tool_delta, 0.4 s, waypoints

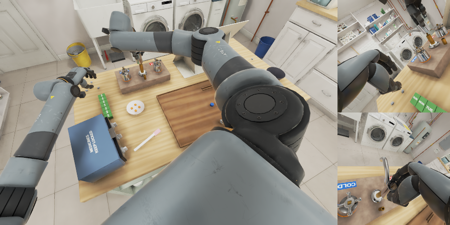R -166 445 670, -1 100 -1, 37 1 93, 25, tips 17 27 123, 26 70 125, 6 66 124, -14 42 56. L -388 487 510, 4 89 46, -8 47 -88, 32, tips 17 -23 124, 26 -71 125, 6 -71 124, -15 -71 121. Base. Head -40 57. Camera 634, 0 83 55, 100 0 0

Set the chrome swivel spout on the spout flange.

R499502510499501500486t503528490i499482495m500490496r500499501 L501499499501499500499t500500500i500500500m500501500r500500500 B500500500
